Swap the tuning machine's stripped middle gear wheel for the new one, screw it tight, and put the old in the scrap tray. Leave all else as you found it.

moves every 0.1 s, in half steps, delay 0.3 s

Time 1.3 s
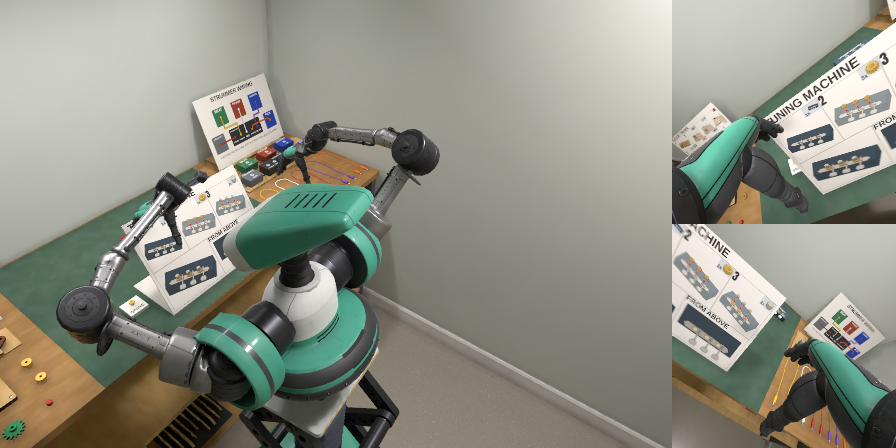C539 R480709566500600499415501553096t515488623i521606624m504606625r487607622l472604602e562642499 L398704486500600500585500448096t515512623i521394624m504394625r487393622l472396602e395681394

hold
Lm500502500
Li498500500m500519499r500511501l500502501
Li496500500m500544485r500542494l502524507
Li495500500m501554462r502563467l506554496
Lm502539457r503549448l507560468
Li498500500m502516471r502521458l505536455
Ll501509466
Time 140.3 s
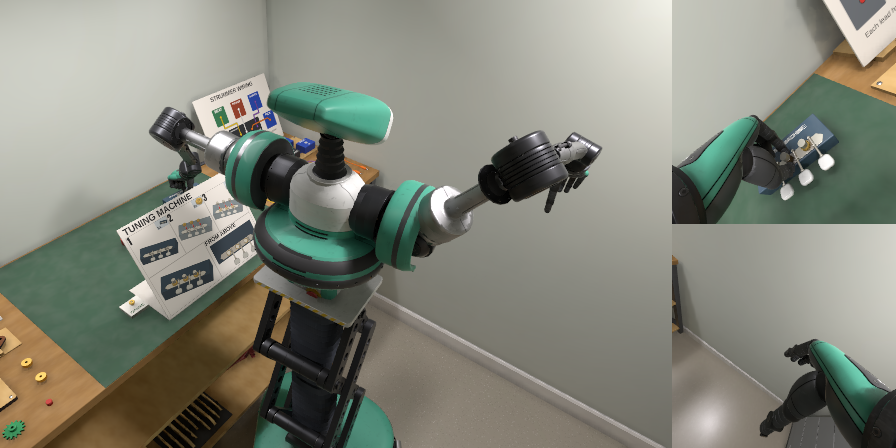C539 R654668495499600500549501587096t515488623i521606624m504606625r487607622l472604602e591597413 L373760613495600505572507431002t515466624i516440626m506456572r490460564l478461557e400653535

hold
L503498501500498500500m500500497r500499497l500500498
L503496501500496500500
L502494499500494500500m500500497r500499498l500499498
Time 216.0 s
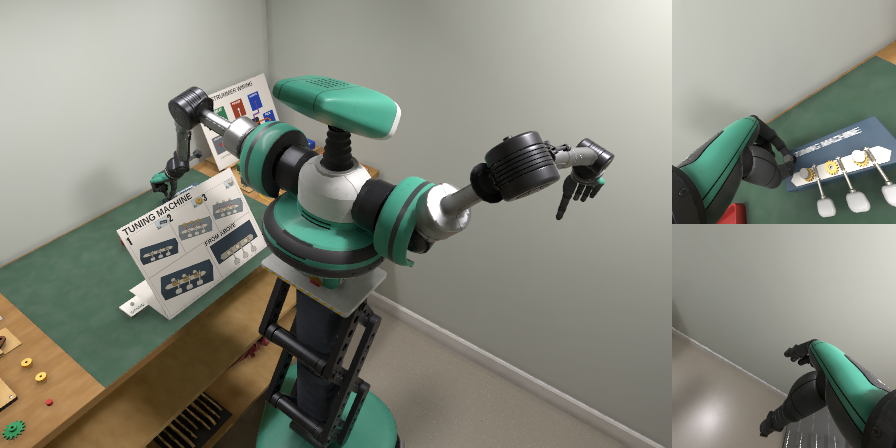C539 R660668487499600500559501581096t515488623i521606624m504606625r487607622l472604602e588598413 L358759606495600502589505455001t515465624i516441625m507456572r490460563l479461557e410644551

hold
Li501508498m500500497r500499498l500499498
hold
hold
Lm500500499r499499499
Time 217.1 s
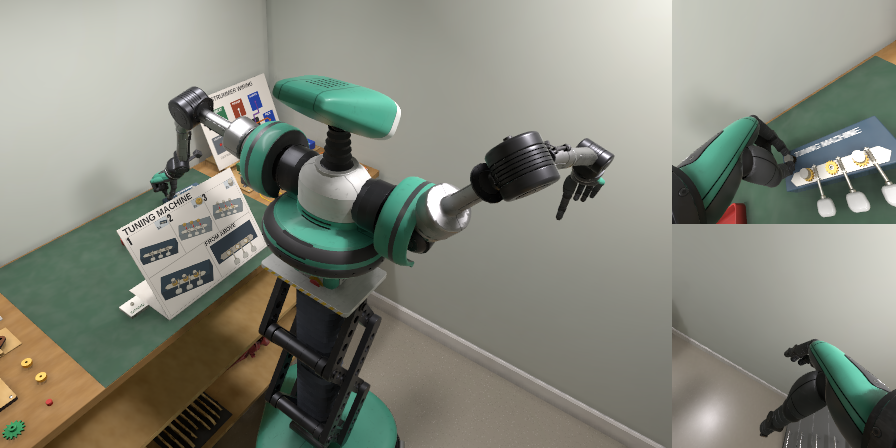C539 R660668487499600500559501581096t515488623i521606624m504606625r487607622l472604602e588598413 L358759606495600502589505455001t515464624i516441626m507456565r490459558l478459553e410644551

L500482500500490500500
L500478500500480500500
L501474502500472500500
L505476504500466500500
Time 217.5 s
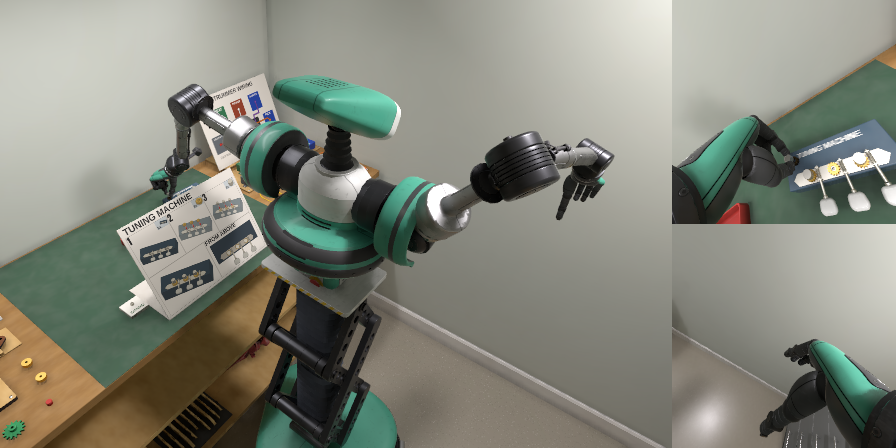C539 R660668487499600500559501581096t515488623i521606624m504606625r487607622l472604602e588598413 L358755606495600502590505457001t515464624i516441626m507456565r490459558l478459553e410641551

L514482508500462500500
L520492511500462500500
L526498513498462501500
L527500514498462501500
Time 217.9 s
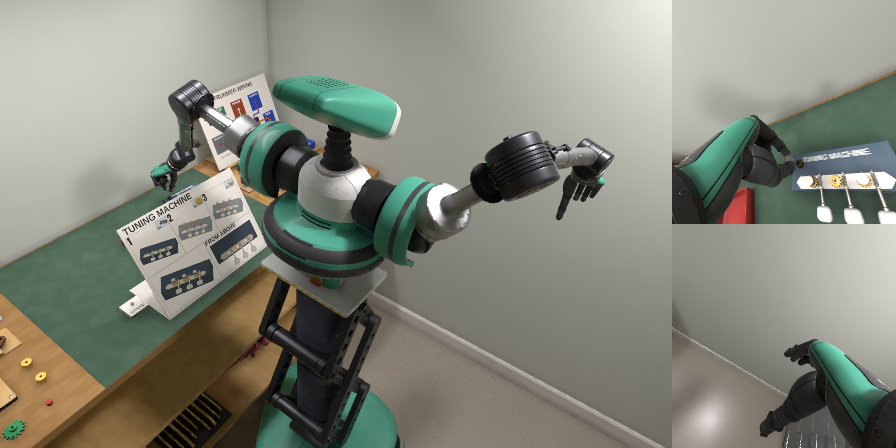C539 R660668487499600500559501581096t515488623i521606624m504606625r487607622l472604602e588598413 L359751607495600502598505480001t515464624i516441626m507456565r490459558l478459553e411640551

L527500514500462500500
L525500515500462500500
L525498515500464500500
L527500514500464500500
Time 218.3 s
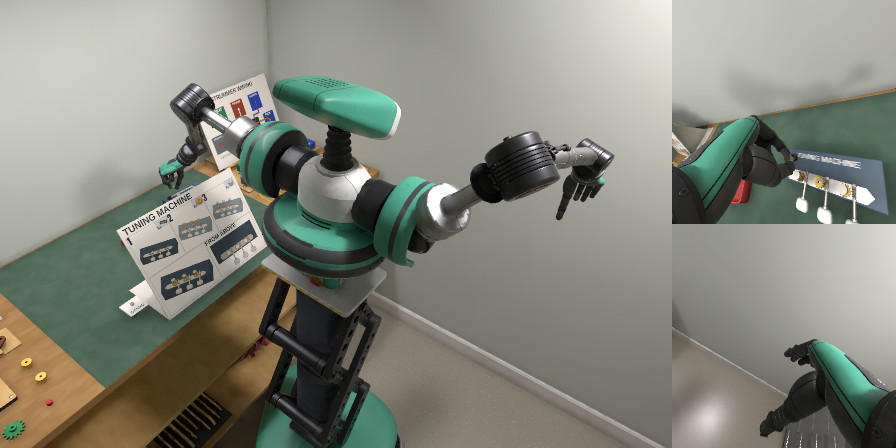C539 R660668487499600500559501581096t515488623i521606624m504606625r487607622l472604602e588598413 L364750609494600500600506504001t515464624i516441626m507456565r490459558l478459553e411643552

L527500514500462500500
L524502514500462500500
L518506511500466500500
L510512506500470500500
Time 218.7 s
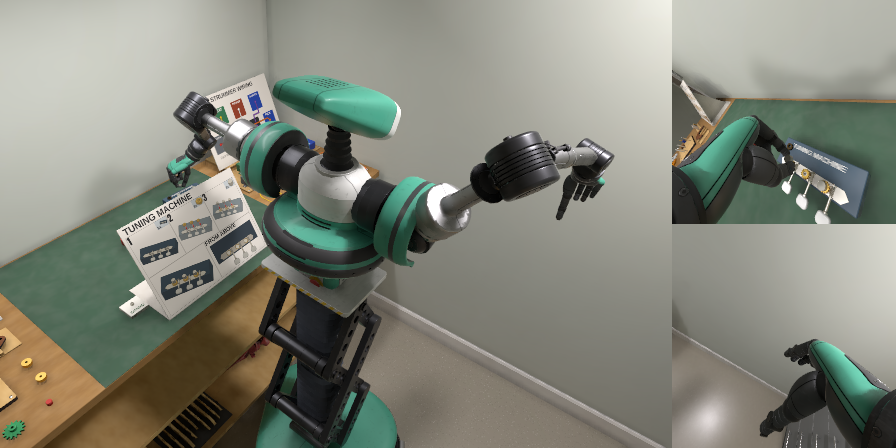C539 R660668487499600500559501581096t515488623i521606624m504606625r487607622l472604602e588598413 L371750612495600498594505534001t515464624i516441626m507456565r490459558l478459553e412652555

L504514502500476500500
L500514500500484500500
L500508500501492502500
L500502500
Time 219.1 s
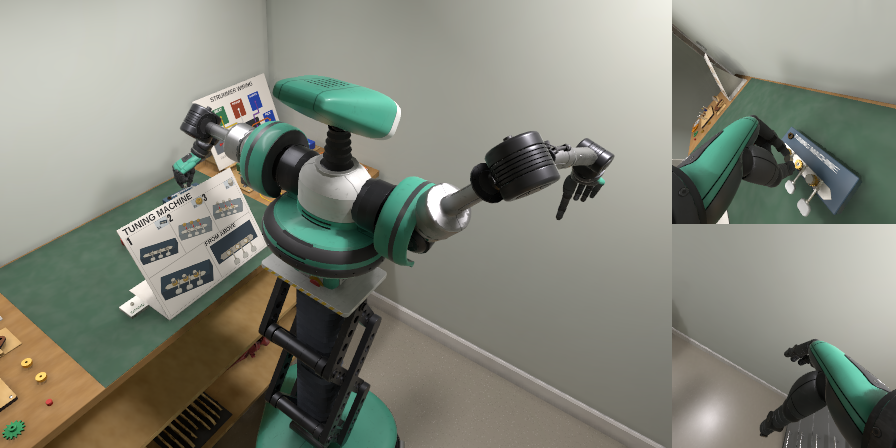C539 R660668487499600500559501581096t515488623i521606624m504606625r487607622l472604602e588598413 L373752614496600497585505553001t515464624i516441626m507456565r490459558l478459553e413659557

hold
hold
hold
L500504500
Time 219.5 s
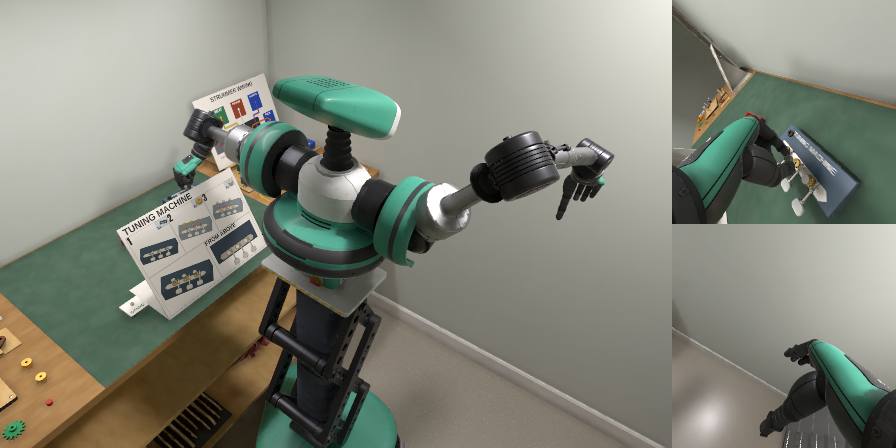C539 R660668487499600500559501581096t515488623i521606624m504606625r487607622l472604602e588598413 L373753614495600497582505557001t515464624i516441626m507456565r490459558l478459553e414664558

L502508499
L502512499
L502510499
L500508500
L500506500
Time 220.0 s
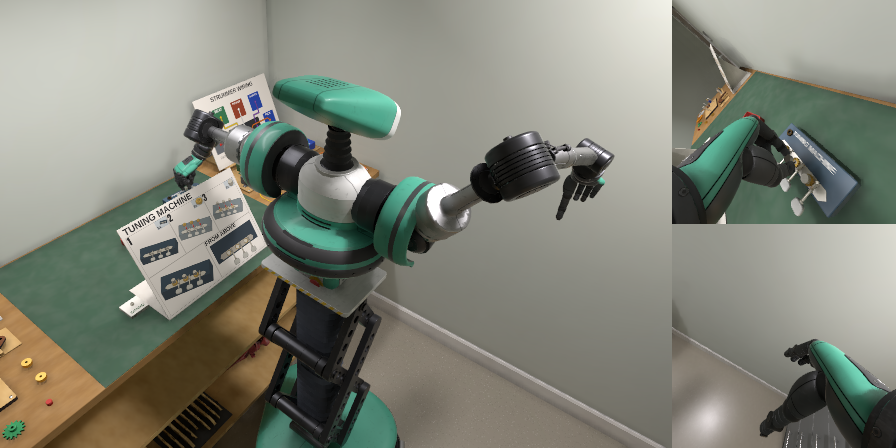C539 R660668487499600500559501581096t515488623i521606624m504606625r487607622l472604602e588598413 L373755614495600497582505557001t515464624i516441626m507456565r490459558l478459553e415665559

L500504500
L500504500
hold
L500502500
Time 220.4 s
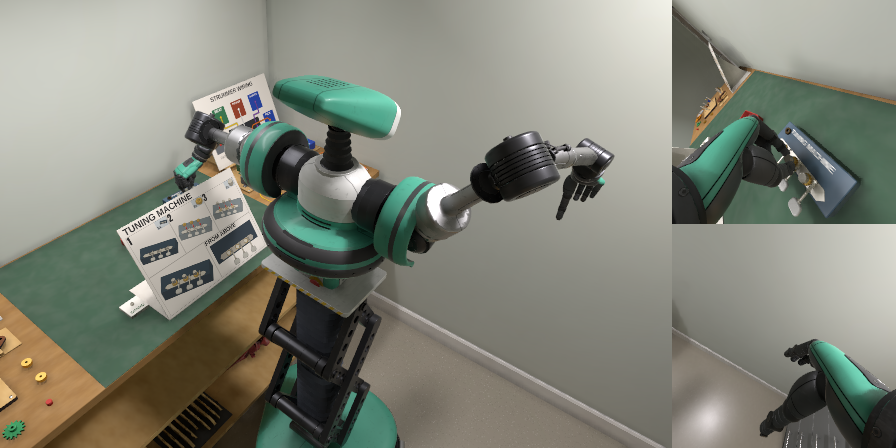C539 R660668487499600500559501581096t515488623i521606624m504606625r487607622l472604602e588598413 L373756614496600497582505557001t515464624i516441626m507456565r490459558l478459553e415666559

L500502500
hold
L500500500
hold
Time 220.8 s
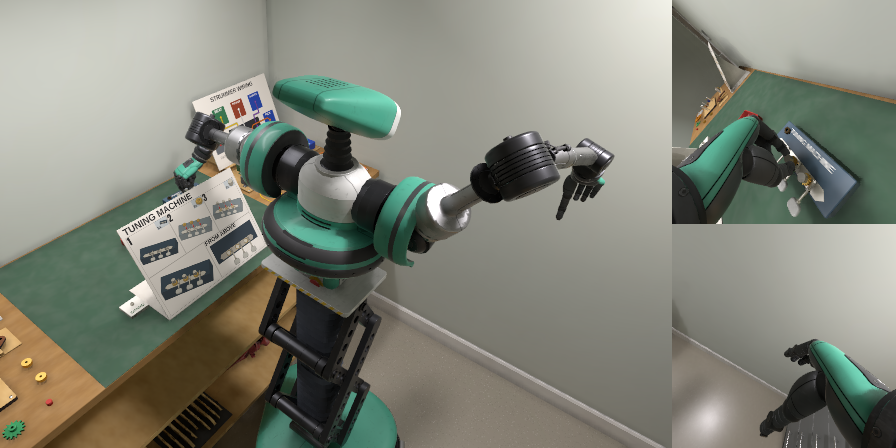C539 R660668487499600500559501581096t515488623i521606624m504606625r487607622l472604602e588598413 L373757614496600497582505557001t515464624i516441626m507456565r490459558l478459553e415666559

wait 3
L500500500501514497500t501489497i502512496r500499499
L500500500501530495500t502486495i503514494m500500499l500499499
L501500497503538494500i503515494m500499498r500499499
L501500497503542494500t502485495r500499499
L498500501501562495500i502515495l500500499
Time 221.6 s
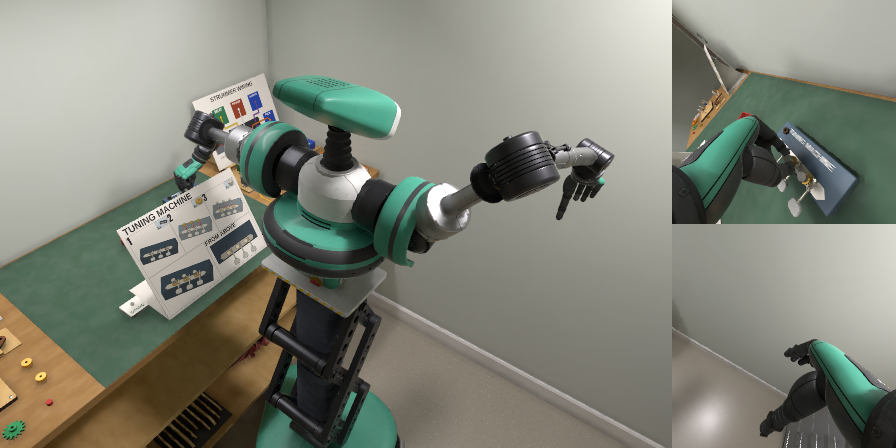C539 R660668487499600500559501581096t515488623i521606624m504606625r487607622l472604602e588598413 L373757614496600498585504552000t515464624i516441626m507456565r490458557l478459553e415665559

L498498501500582496500
L500498500499594498500
L500498500500596500500
L500498500502596499500
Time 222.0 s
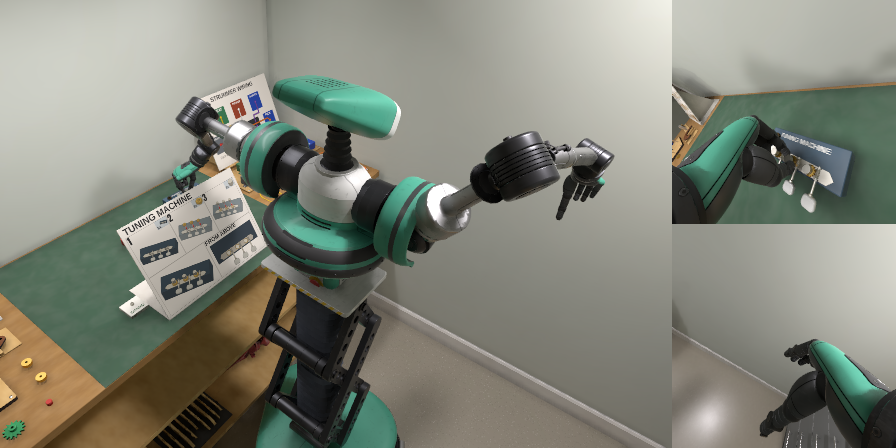C539 R660668487499600500559501581096t515488623i521606624m504606625r487607622l472604602e588598413 L373757614500600500599500515001t515464624i517442625m507455563r490457556l478458551e412654556

L500498500501588497500
L502496499499556498500
L502494499
L503494501
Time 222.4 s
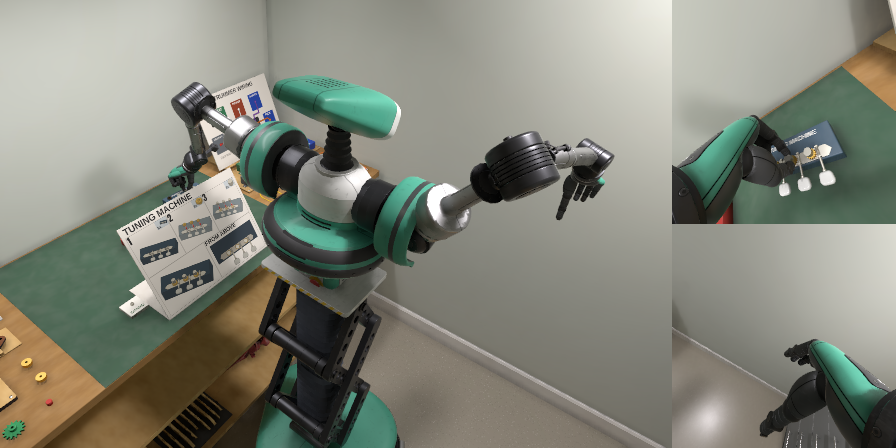C539 R660668487499600500559501581096t515488623i521606624m504606625r487607622l472604602e588598413 L373757614499600500581500442001t515464624i517442626m507455563r490457556l478458551e411641553

hold
L503494501502500499500
hold
hold
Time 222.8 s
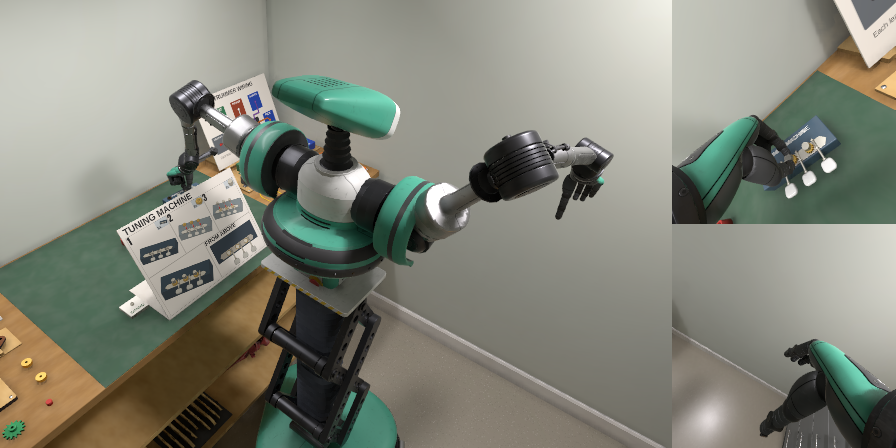C539 R660668488499600500559501581096t515488623i521606624m504606625r487607622l472604602e588598413 L373757613500600499576500434000t516463624i517441626m507455563r490457556l478458551e411640552

L501498502500494500500t501490497i501513496
L501500502500484500500t500497499i500504499
L501498502503454501500t500501500i500499500
L501500502501422502500i500498500
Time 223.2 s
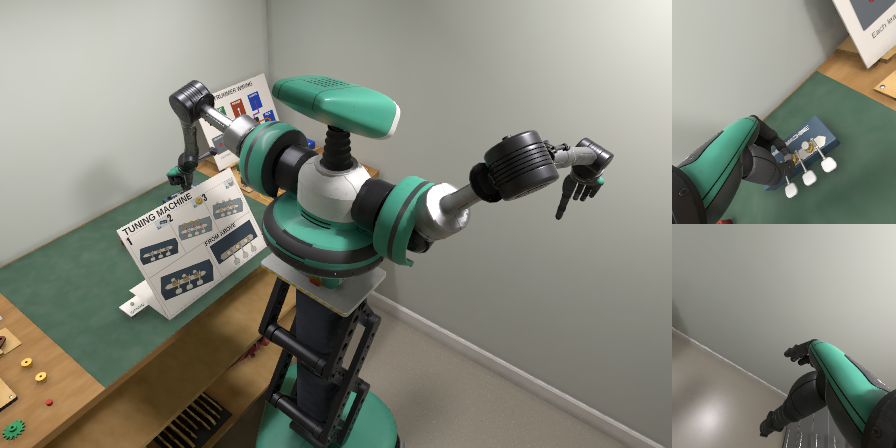C539 R660668488499600500559501581096t515488623i521606624m504606625r487607622l472604602e588598413 L373757613500600499575500434000t516463624i517441626m507455563r490457556l478458551e411640552

L500502500501404502500t501501500i500498500
L500502500500402500500t501501500i500498500
L501502502500402500500t501503500i500497500
L501500502498400501500
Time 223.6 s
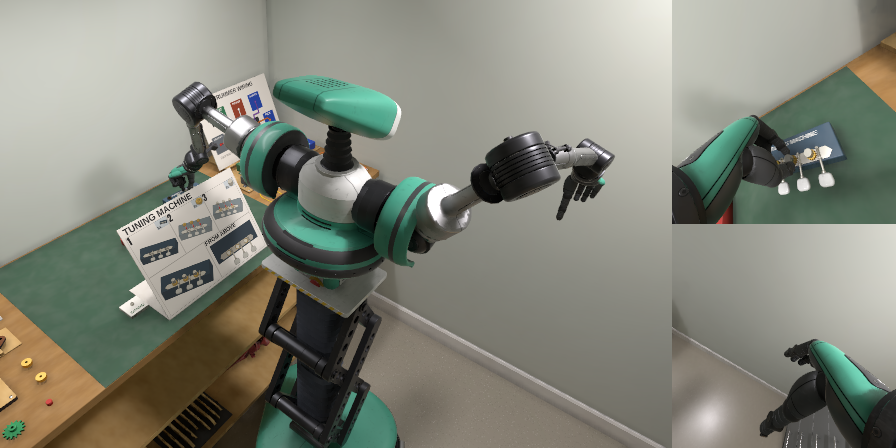C539 R660668487499600500559501581096t515488623i521606624m504606625r487607622l472604602e588597413 L373757614500600500595500468003t515465625i516439626m507455563r490457556l478458551e412642554

L501500502498400501500t500502500m500500501
L503500501500408500500m500499503r500502504l500500503
L503502498500442500500t499501500i499501500m500501506r500501504l500501504
L503502498500476500500m500503506r500501507l501502506
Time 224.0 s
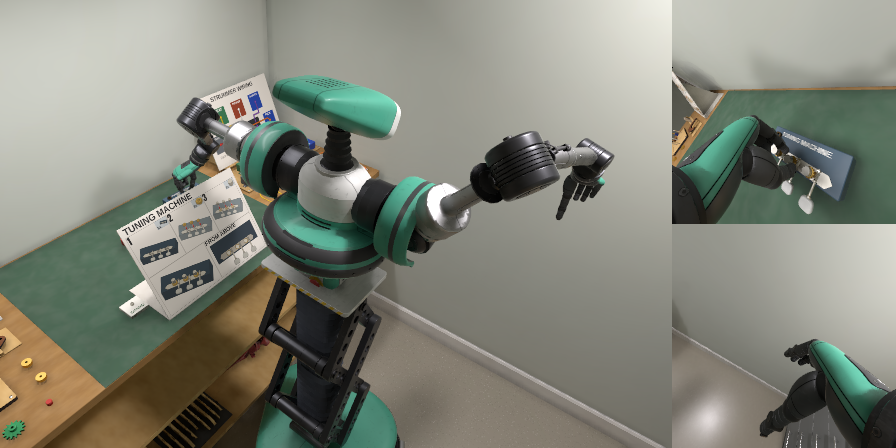C539 R660668487499600500559501581096t515488623i521606624m504606625r487607622l472604602e588598413 L373757614500600500589500546008t516468625i516436626m507455563r490457556l478458551e413660557

Lm499501506r500501505l501501503
Li500501499m499500505r500501505
Lt500496500i501506500l501501503
L500500500500502500500t500494500i501507500m500500502
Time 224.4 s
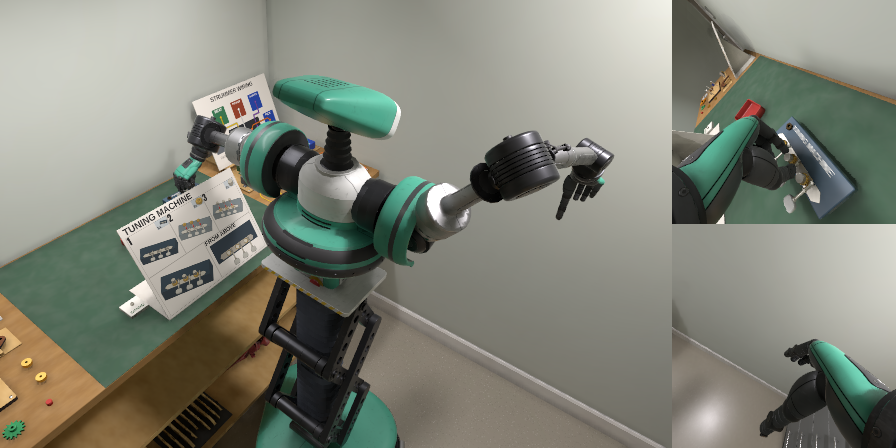C539 R660668488499600500559501581096t515488623i521606624m504606625r487607622l472604602e588598413 L374758614500600500574500568007t515469625i515436626m507457570r490459562l478460556e416669559

L500500500500504500500
L500500500500504500500t500495500i500501499
L500500500500504500500t500496499i501508498
L500500500500506500500t501490496i502515495m500500498r500500498l500499498
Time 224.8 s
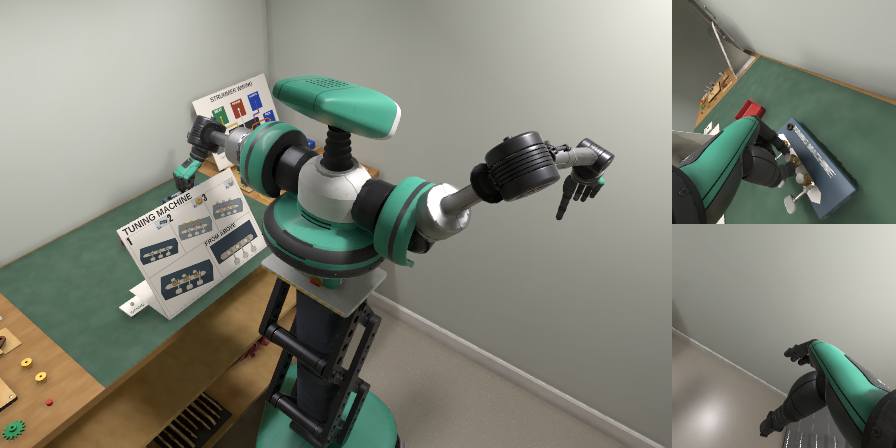C539 R660668487499600500559501581096t515488623i521606624m504606625r487607622l472604602e588598413 L374757613500600500574500567002t515465625i516440627m506456574r490460566l479461559e416669559

L500500500500512500500t501484494i503521493m500500497r500500497l501500497
L499500503500542500500t501483493i503520492m500500497r500500497l501500497
L499498503500574500500m500500497r500500497l501500497
L498498501500592500500t503483494m500500497r500500497
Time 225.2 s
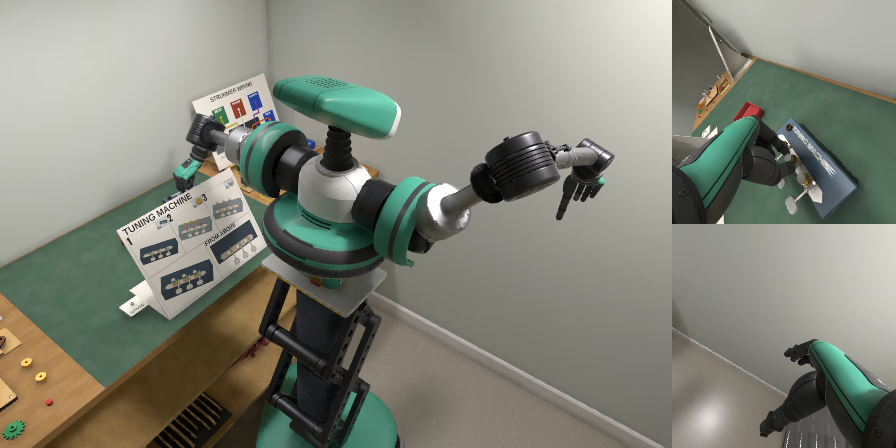C539 R660668487499600500559501581096t515488623i521606624m504606625r487607622l472604602e588598413 L374757613500600500577500564000t515464625i516442626m506456573r490460565l479461558e415667559

L500498500499596498500m500500497r500500497l500500498
L501496502499594498500m500500497r500500497l500500498
L501496502499594498500
L501496502501594497500m500500497r500499497l500499498
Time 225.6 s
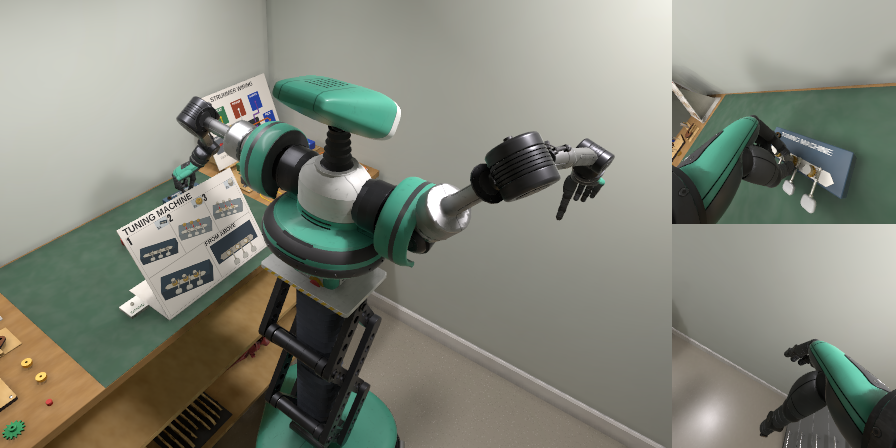C539 R660668487499600500559501581096t515488623i521606624m504606625r487607622l472604602e588598413 L373757613499600500600501507000t514464624i516442626m506456569r490460561l479461555e412650556

L503496501501588497500
L504496500501556497500i503518493m500500497
Lr500499499l500499499
L505498501500504500500
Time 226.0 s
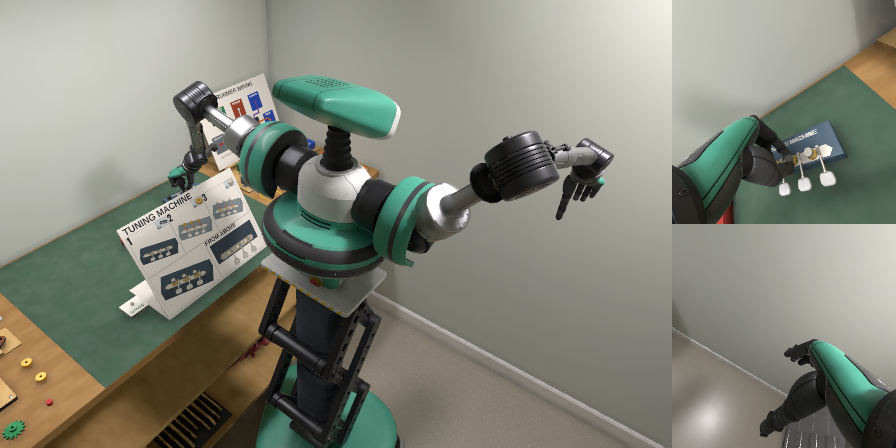C539 R660668487499600500559501581096t515488623i521606624m504606625r487607622l472604602e588598413 L373757613499600500587500450000t515464624i516443626m506456566r490460558l479460552e413642555

hold
Lm500499499r499499499
L503498501502498499500t502487496i503515495
L503498501502494499500t501496499i501505499m500501500r500499500
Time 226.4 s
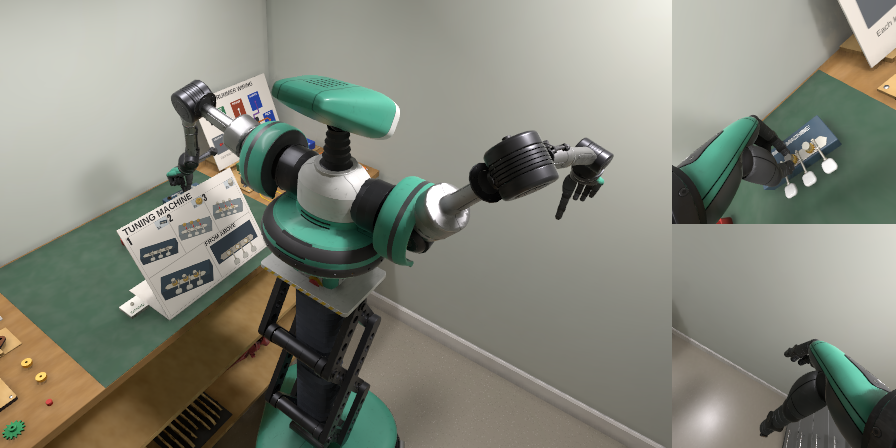C539 R660668487499600500559501581096t515488623i521606624m504606625r487607622l472604602e588598413 L373757613500600499576500435000t515463624i516442626m506456564r490459557l478459551e412640553

L503498501502484499500t500501500i500499500m500501501r501501500
L502498503501454502500t500501500e504508507
L502498503501422502500t500502500i499499500
L503500501500406500500t501501500i500498500
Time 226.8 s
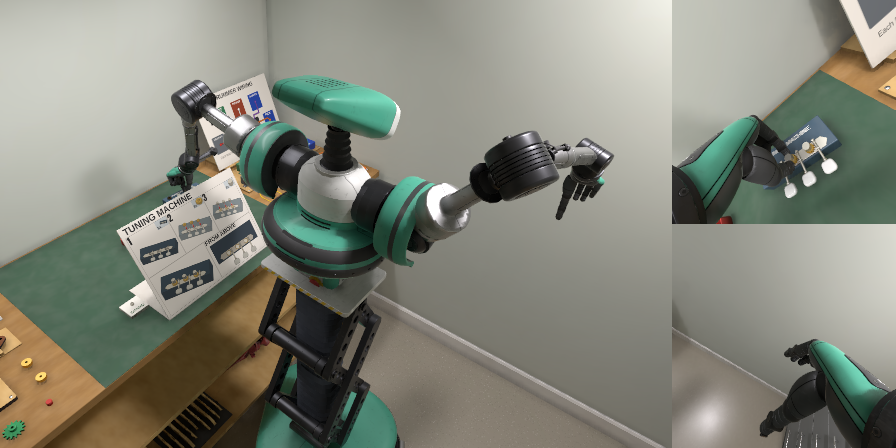C539 R660668487499600500559501581096t515488623i521606624m504606625r487607622l472604602e588598413 L373757613500600500579500439001t515464625i516440627m506456563r490458556l478459551e412640554

L502502499500402500500t500504499i499495499m500500501r500500502l500501501
L502504499497402499500i500496499m500500502r499500504l501502503
L502504499497402499500t500502500i500498500m500501507r499501503l500501505
L503502498500402500500r500501506l500501504
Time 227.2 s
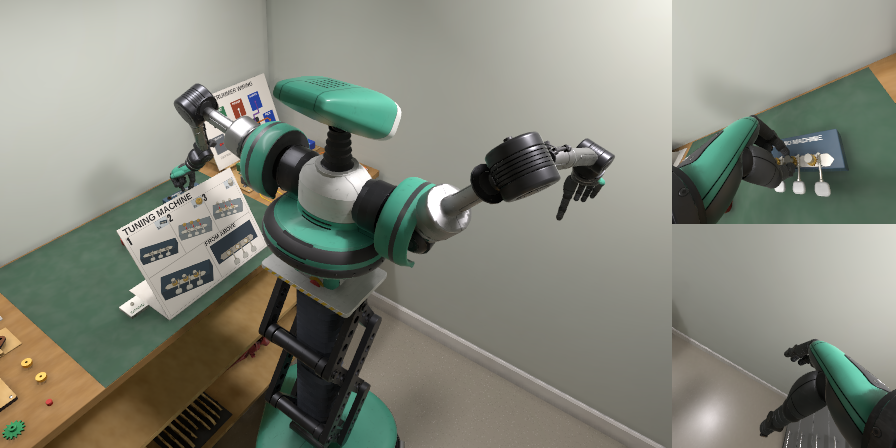C539 R660668487499600500559501581096t515488623i521606624m504606625r487607622l472604602e588598413 L373757614499600501600501495005t515467624i515438626m506456564r491459557l478459551e412647555

L503502498500408500500i500501500m500500503
L504502495497442499500m500500502r500500504l500500502
L504502495497476499500m500500502l501500502
Lr500500502
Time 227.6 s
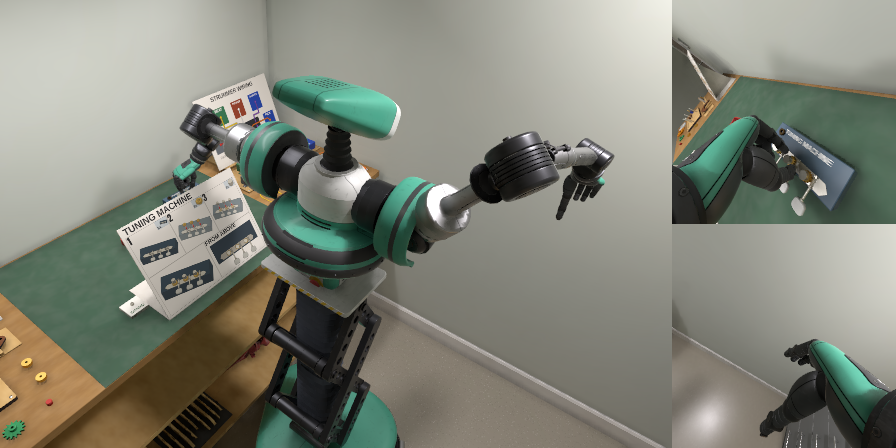C539 R660668487499600500559501581096t515488623i521606624m504606625r487607622l472604602e588598413 L373757614500600501581500559008t515469624i515436626m507457570r490460563l478461556e414665558

Lm500500502r500500501l500500502
Lt500497500i500504500m500499502
L502502499500502500500t500495500i500506500l500500501
L502502499500504500500t500495500i500507500
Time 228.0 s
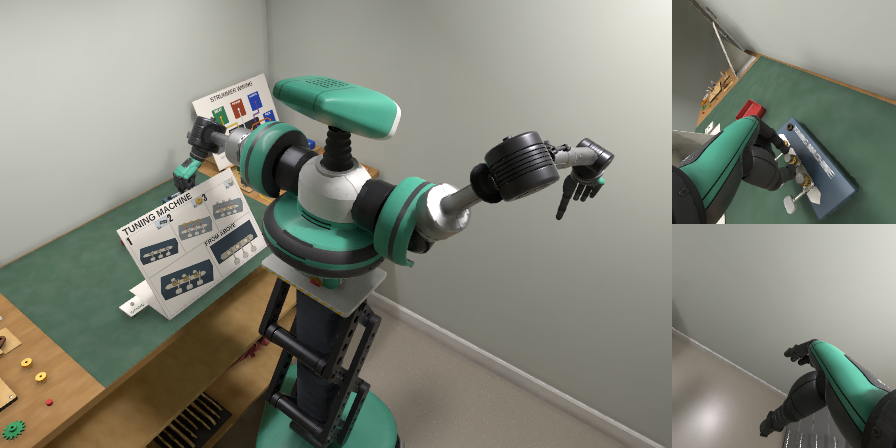C539 R660668487499600500559501581096t515488623i521606624m504606625r487607622l472604602e588598413 L374757613500600500574500568007t515469624i515436626m507457573r490460566l479461559e416669559

L500500500500504500500t500495500i500502500
L500500500500504500500t500495500i500501499
L500500500500506500500t501496499i502508498
L500500500500512500500t501490496i502516495m500500497r500499498l500500498
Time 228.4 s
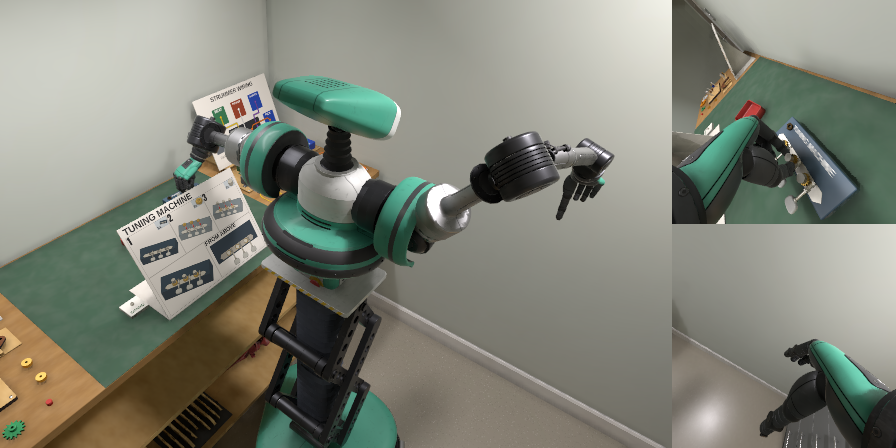C539 R660668487499600500559501581096t515488623i521606624m504606625r487607622l472604602e588598413 L374758613500600500575500566001t515465625i515440627m507456574r490460566l479461559e416668559

L498498501500542500500t502485493i504521492r500500497l501500497
L498498504502574499500t502483493i504520492m500500497r500500497
L498498501502592499500t503484494m500500497r500500497l501499497
L499496503499596498500m500500497r500500497
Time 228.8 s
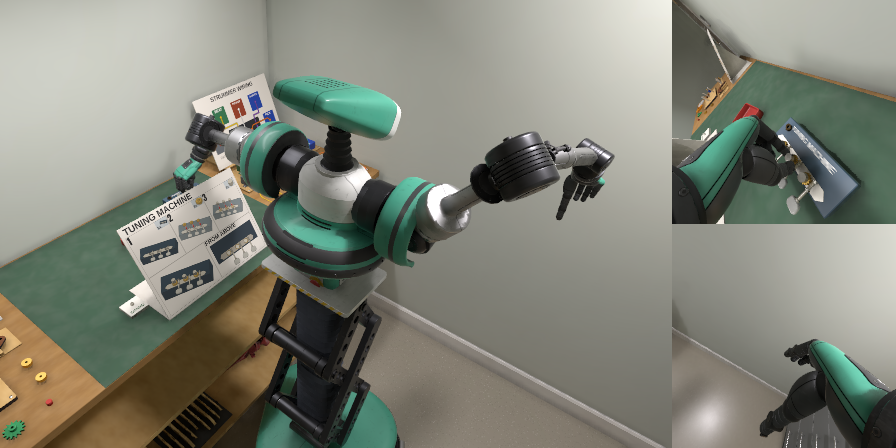C539 R660668487499600500559501581096t515488623i521606624m504606625r487607622l472604602e588598413 L374758613500600499584501555000t514463624i516442626m507456572r490460564l479461558e414664558

L500496504499596498500t506484495m500500497r500500497l500500498
L500496504501594497500t507484495m500500497r500500497l500500498
L502494503502594499500
L504494502501588497500t508483494i500518493m500500497r500499497l500499498e492474482
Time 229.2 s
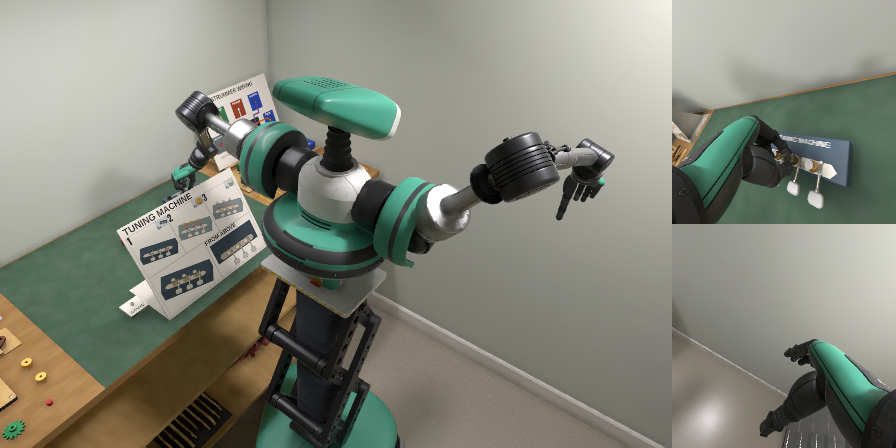C539 R660668487499600500559501581096t515488623i521606624m504606625r487607622l472604602e588598413 L373758613499600499600501499000t512463624i519443626m507456569r490460561l479460555e413650556

L505496501499556498500
L505496501501522497500
L505496501502504499500i503518493m500499498r499499499l500499499
hold
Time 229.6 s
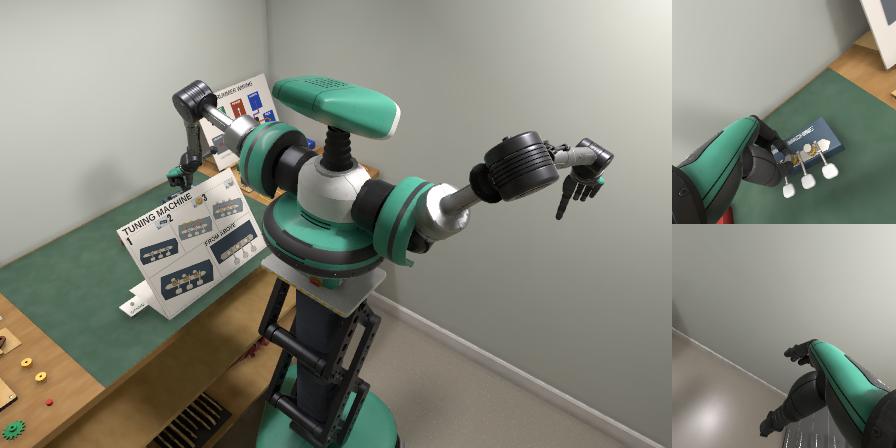C539 R660668487499600500559501581096t515488623i521606624m504606625r487607622l472604602e588597413 L373757613500600499578500437000t514463624i516442626m507456565r491459557l479459552e412640553

hold
L505496501500494500500t504488496i502514495r500499499
L505496501500486500500t502496499i501505499r500499500
L504496502503454501500t500501500i500499500r500501500
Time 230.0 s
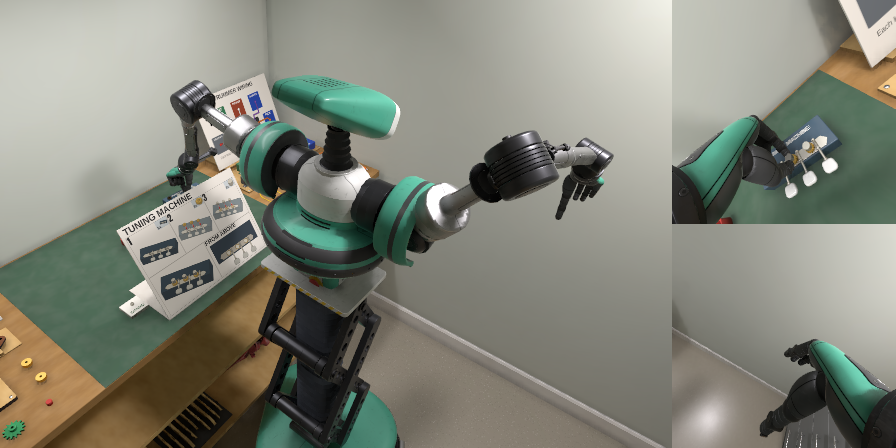C539 R660668487499600500559501581096t515488623i521606624m504606625r487607622l472604602e588597413 L373757613500600500576500436000t515463624i516442626m507455563r490458556l478458551e412640553

L502498503503422501500t500501500
L504500502500406500500t501501500i500499500
L503502501498402501500t501501500i500498500
L502504499498400501500t501505499i499495499m500500502r500500502l500501501
